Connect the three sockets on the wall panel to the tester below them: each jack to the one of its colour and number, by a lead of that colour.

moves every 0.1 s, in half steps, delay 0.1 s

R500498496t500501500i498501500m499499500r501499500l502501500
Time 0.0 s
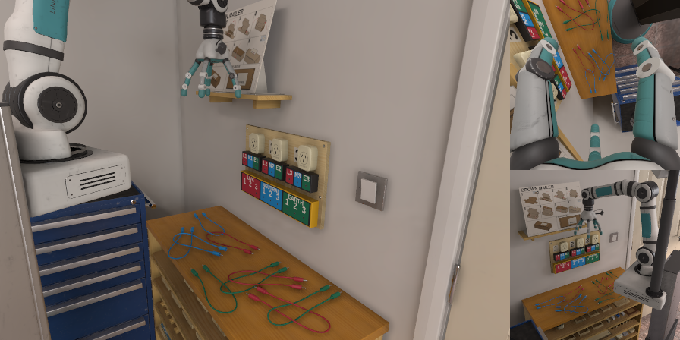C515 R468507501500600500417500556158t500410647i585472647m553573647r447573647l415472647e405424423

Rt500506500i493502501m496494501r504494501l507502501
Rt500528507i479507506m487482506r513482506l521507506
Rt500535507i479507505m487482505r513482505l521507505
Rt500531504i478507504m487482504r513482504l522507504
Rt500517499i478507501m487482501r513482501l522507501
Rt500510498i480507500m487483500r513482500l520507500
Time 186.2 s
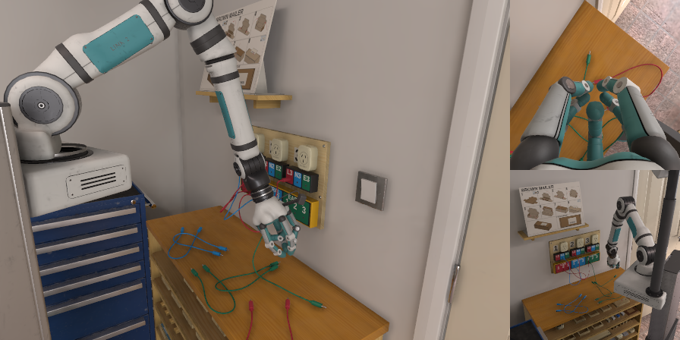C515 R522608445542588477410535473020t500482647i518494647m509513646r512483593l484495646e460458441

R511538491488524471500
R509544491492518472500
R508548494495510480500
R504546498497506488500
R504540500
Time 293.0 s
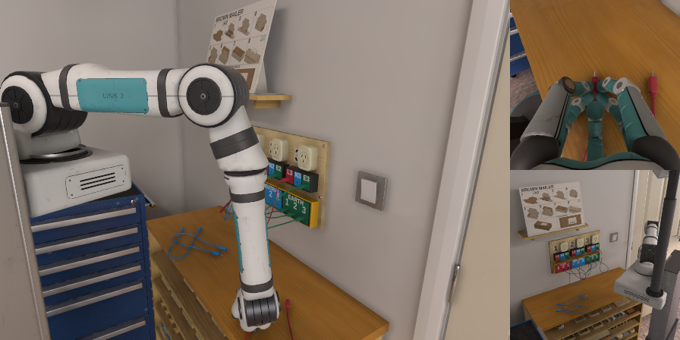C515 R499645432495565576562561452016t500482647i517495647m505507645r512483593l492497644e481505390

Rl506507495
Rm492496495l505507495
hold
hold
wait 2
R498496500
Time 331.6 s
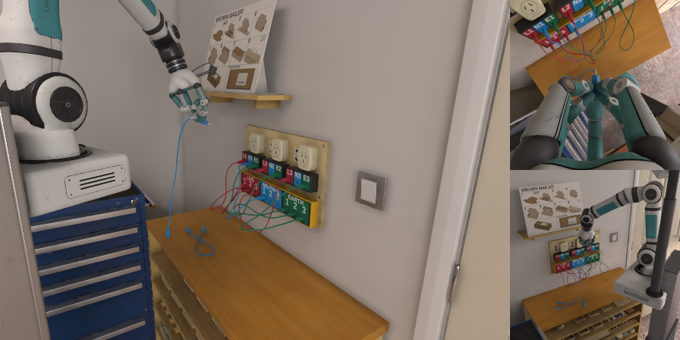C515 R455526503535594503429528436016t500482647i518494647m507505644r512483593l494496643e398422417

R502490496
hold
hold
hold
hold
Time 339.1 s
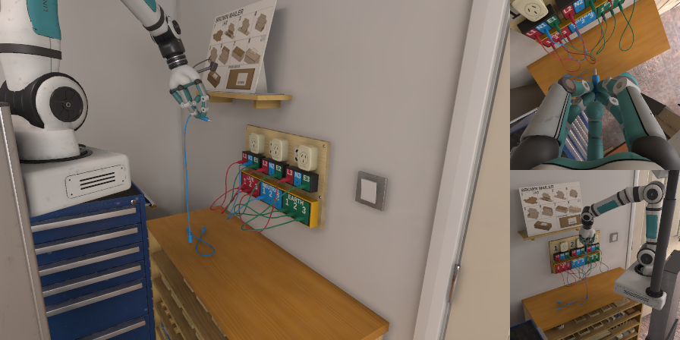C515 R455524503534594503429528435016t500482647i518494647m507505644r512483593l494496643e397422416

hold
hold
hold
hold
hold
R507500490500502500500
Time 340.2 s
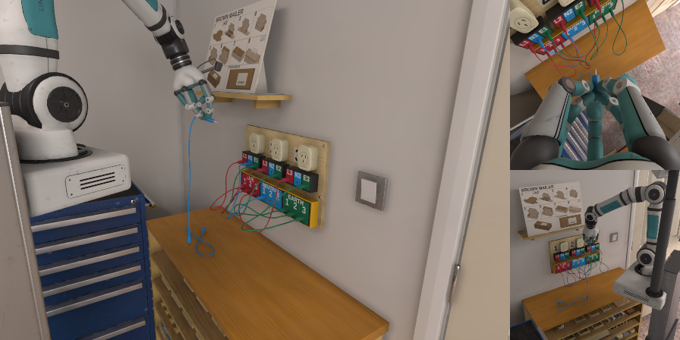C515 R461524495537593501426530439016t500482647i518494647m507505644r512483593l494496643e396422413

R563504416499520492500
R565504414499520492500
R565504414498520492500
R565504414498522492500
R567504414498522492500
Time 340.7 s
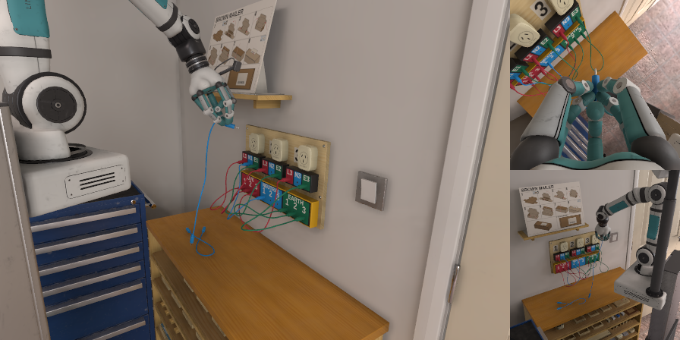C515 R479526472542590493418535454016t500482647i518494647m507506644r512483593l494496643e393422409

R567504414498522492500
R567504414498522494500
R567504414498522494500
R567504414496522492500
R567504416496522492500
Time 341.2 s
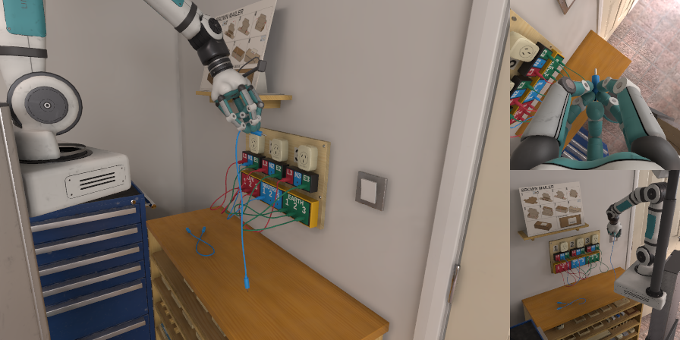C515 R497527449545588483412539471016t500482647i518494647m507506644r512483593l494496643e394422411

R567508416496520494500
R561514422496518494500
R539536447496516492500
R511558483496510492500
R476564526496502494500
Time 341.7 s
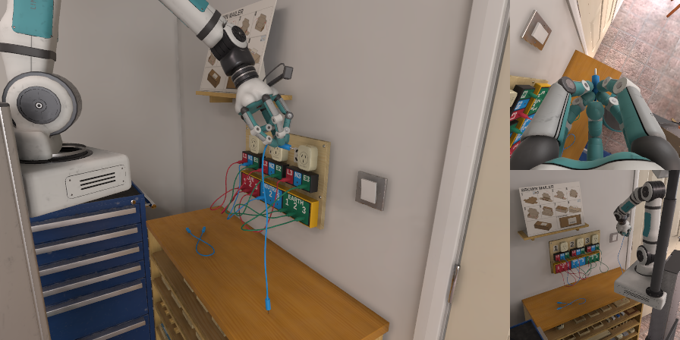C515 R511533430546585473411543485016t500482647i518494647m507506644r512483593l494496643e404423415

R451560557496494496500
R440556570498490498500
R438554572500488500500
R440554570500484500500
R442556570500482500500
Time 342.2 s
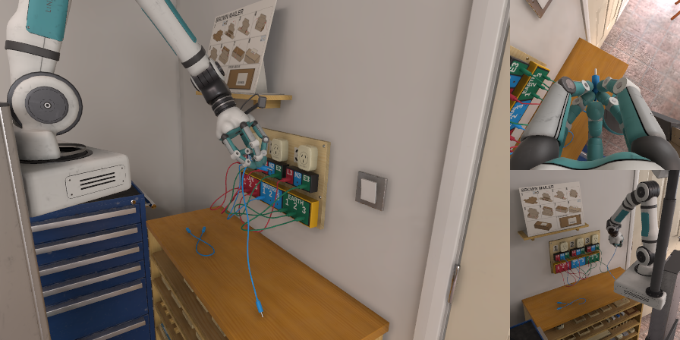C515 R498550447550583474414545477016t500482647i518494647m507506644r512483593l494496643e409424421

R448554573498476500500
R455552577494468500500
R465550582488460501500
R473546586484452501500
R485542585482446501500
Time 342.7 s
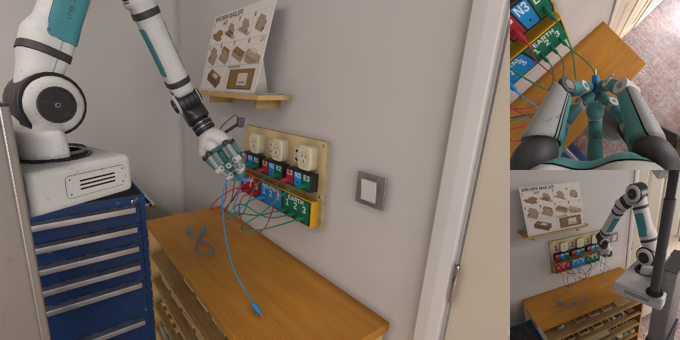C515 R485565471557581485427541445016t500482647i518494647m507506644r512483593l494496643e416429438

R495536582482442499500
R501530578480442499500
R505528574478442497500
R512532571480446495500
R520538567484454493500
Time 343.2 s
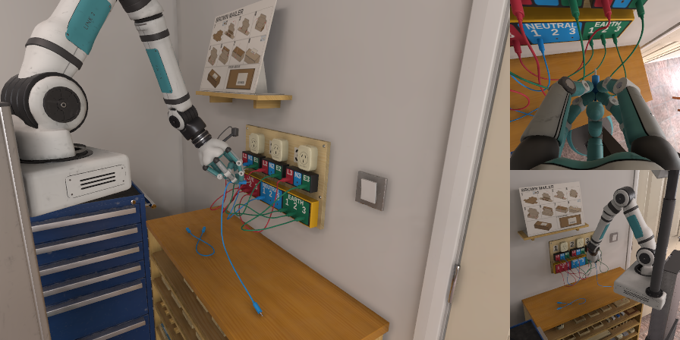C515 R485574492562578499464528411016t500482647i518494647m507506644r512483593l494496643e420435450

R527538550490468495500
R530536532496480494500
R529530516
R527526508502496496500
R530528506502498496500
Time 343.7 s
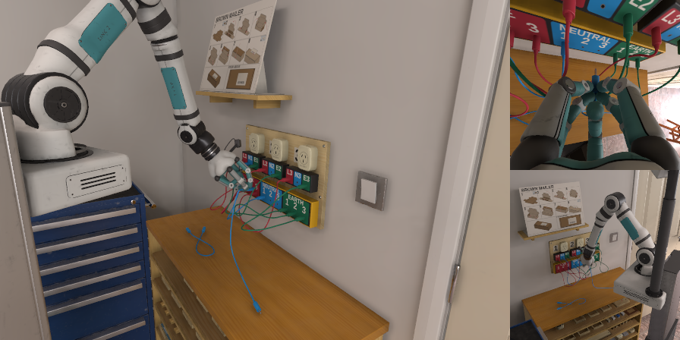C515 R492584504565575507486522404016t500482647i518494647m507506644r512483593l494496643e427445461

R534534504502500496500
R538536502504500496500
R540538497504500496500
R538536494504500496500
R532530492504500496500
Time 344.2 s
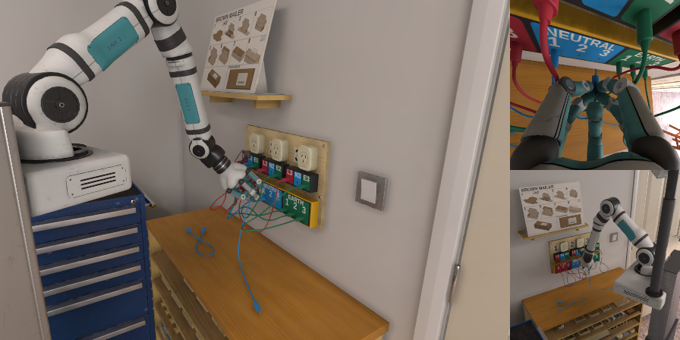C515 R502595505568573509487524404016t500482647i518494647m507505644r512483593l494496643e435454467

R522520493
R512512493502500498500
R508506496
R506506496
R506502496502500500500
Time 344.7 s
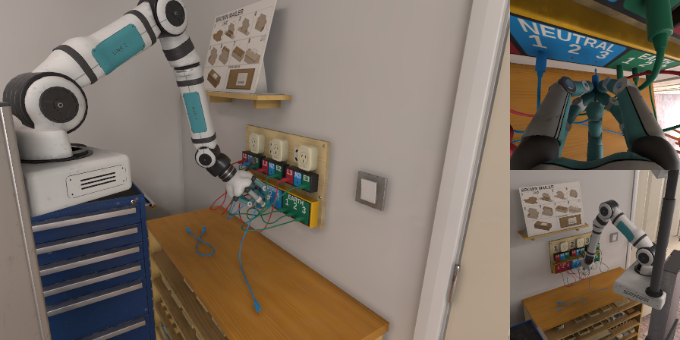C515 R507599504570571510487526404016t500482647i518494647m507505644r512483593l494496643e440460469

hold
hold
hold
R502500498
R504500500
R506498500
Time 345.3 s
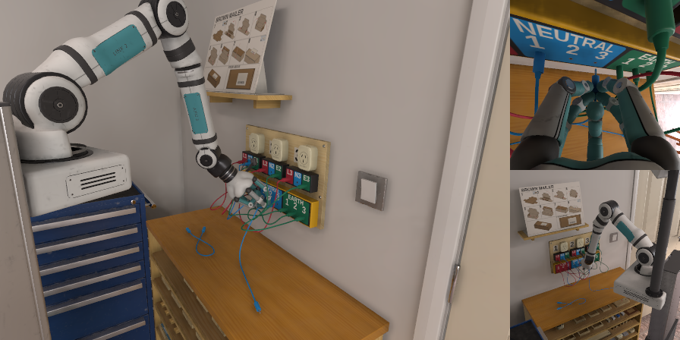C515 R507600504570571511487527404016t500482647i518494647m507505644r512483593l494496643e441460469

R508498501
R510498503
R510498503
R510498503
R508498503
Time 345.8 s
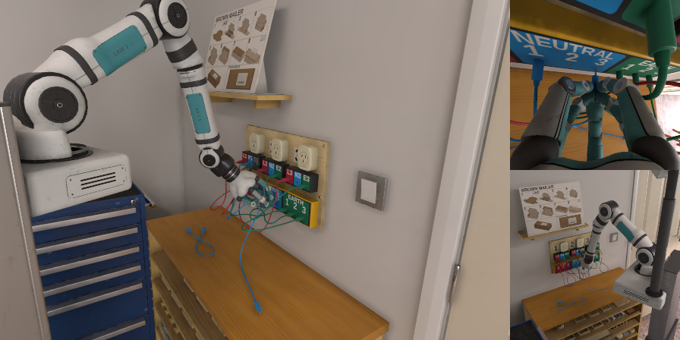C515 R510599506570571511487527405016t500482647i518495647m507506644r512483593l494496643e441461468

R508498501
R508498501
hold
hold
R510496505
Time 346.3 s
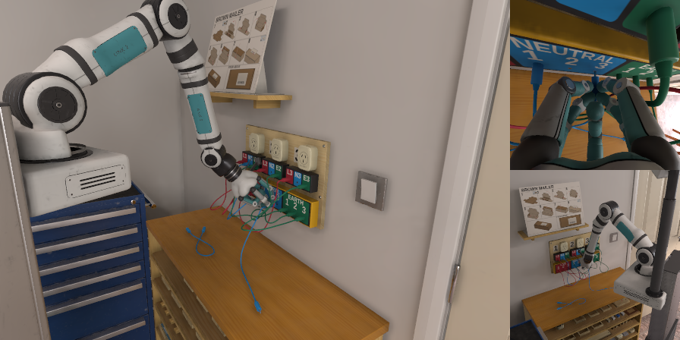C515 R511599506570571511487527404016t500482647i517495647m506507644r512483593l493497644e442461469

R517494509
R519492511
R519492511
R521490513
R525490514
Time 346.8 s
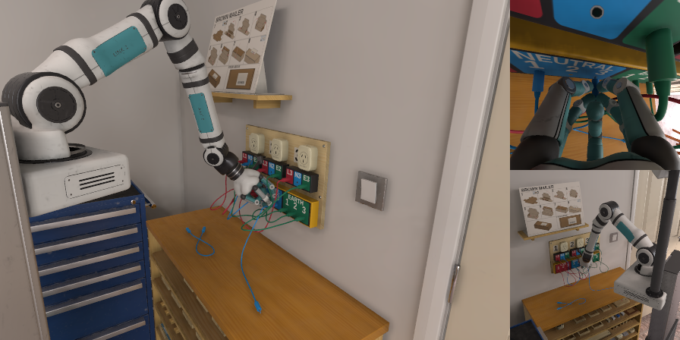C515 R512598508569571510487526404017t500482647i517495647m504510644r512483593l491501644e442462469

R529490518502498498500
R531492518
R527496512
R523498509
R514502503
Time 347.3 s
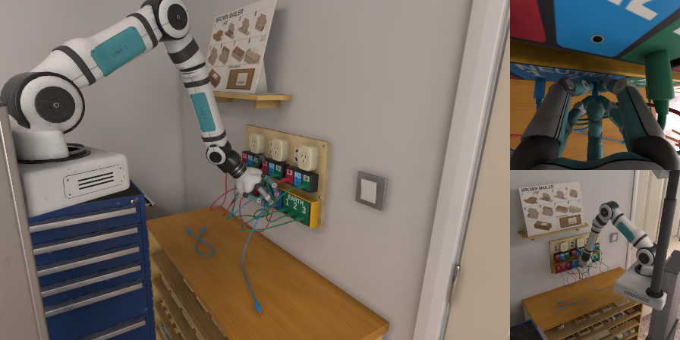C515 R514598509569571510487526404019t500482647i517495647m501514644r512483593l488505644e443462468

R506502498
R500502494
R496500492
R496498494
R500496496
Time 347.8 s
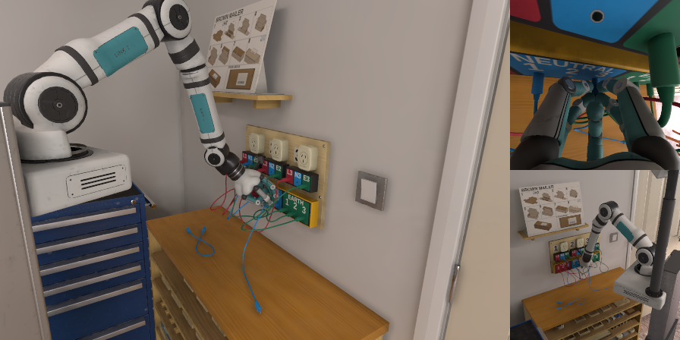C515 R513599508570571511488527404016t500482647i517495647m505508644r512483593l492499644e443462468

Rl515507489
Rm489489491
Rm501502498l499500498
Rm506507501l491497501
Rm506507501
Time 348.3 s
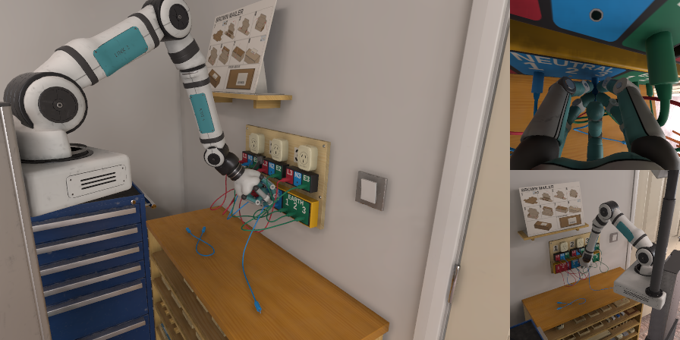C515 R513599508570571511488527404017t500482647i517495647m506508643r512483593l491498644e442461468

Rm506507500l491497500
Rm502503501l495498502
Rm500501502l499499502
Rm498499502l502500502
Rm498499502
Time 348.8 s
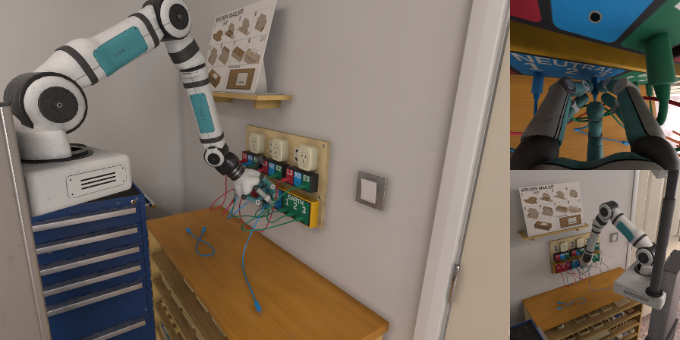C515 R513598508570571511488527404022t500482647i517495647m511514645r512483593l482494646e442461468

hold
hold
R494494496
R486488495
R474480494
R464472494
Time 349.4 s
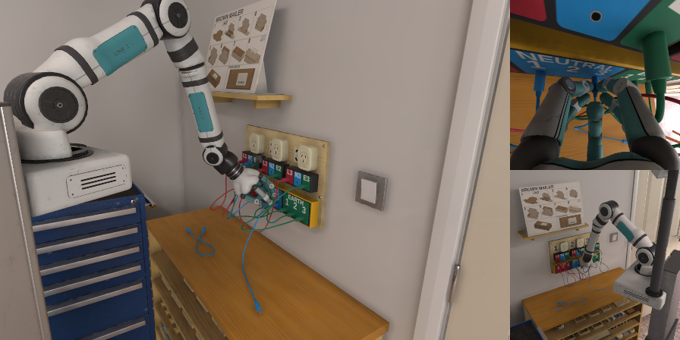C515 R512598508570571511488527404021t500482647i517495647m509513646r512483593l484495646e441460468

R459468493
R461470492
R466474494
R467474492
R461472486
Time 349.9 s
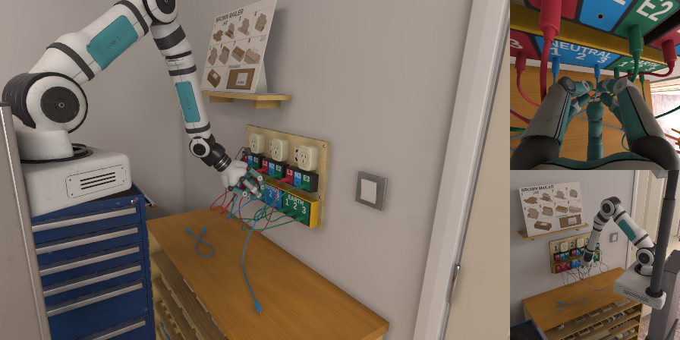C515 R501590506570570511488527405021t500482647i517495647m509514646r512483593l484495646e434452466

R457468483
R459470483
R463474480500502500500
R467478478500504500500
R468484470502510502500
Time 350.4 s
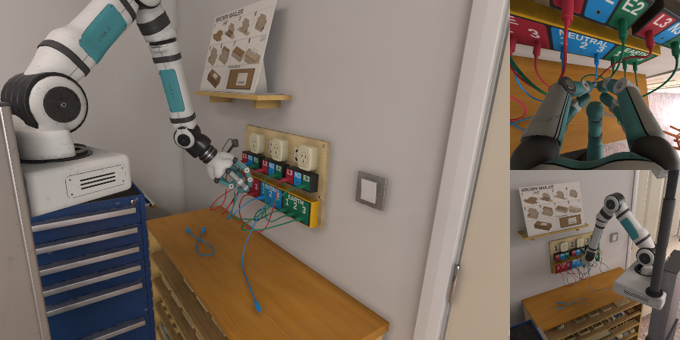C515 R490583502570570511488527405021t500482647i517495647m509514646r512483593l484495646e426444462

R469500450506526504500
R473518428510544505500
R487534421512554503500
R499544422514558501500
R503548422512560499500
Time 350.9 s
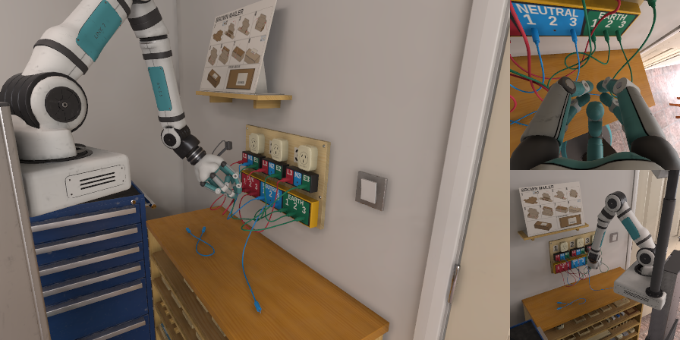C515 R483585487569572495460533415021t500482647i517495647m509514646r512483593l484495646e424443462

R503548424512562497500
R501546424510562493500
R501546426509560491500
R501544428509560491500
R504544430507560490500
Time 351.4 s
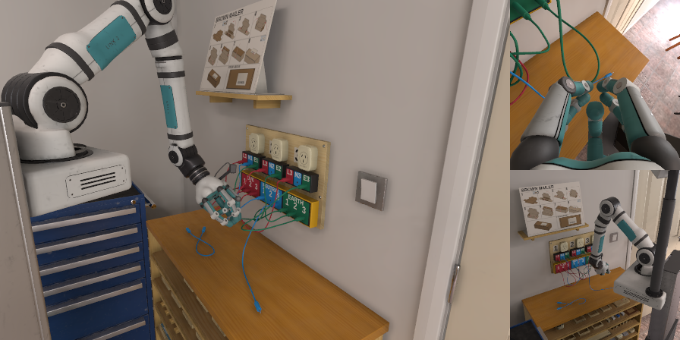C515 R484600464559572462420545460021t500482647i517495647m509514646r512483593l484495646e436457469

R504544432507560488500
R502544434507558486500
R502548438505554484500
R505554446503550486500
R506554464501536490500
